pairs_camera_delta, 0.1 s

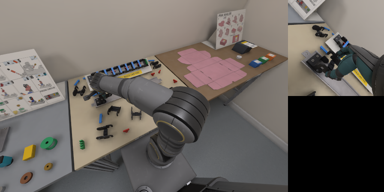R -239 -18 589, -5 56 83, -50 -73 46, 51, tips 13 6 105, 18 69 105, 4 70 105. Base. Head -27 52. Camera 1375, 0 -62 -78

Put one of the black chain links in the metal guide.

position x=+3 y=-1 z=+5 rotation rx=+0.8 ry=+1.7 rz=+2.2 grip=-15 thumb thumb_x=+1 thumb_y=+16 thumb_z=-1 index index_x=+0 index_y=-11 index_z=-1 middle middle_x=+0 middle_y=-6 middle_z=-1 | base forward=+0 left=+0 turn_left=+0.0
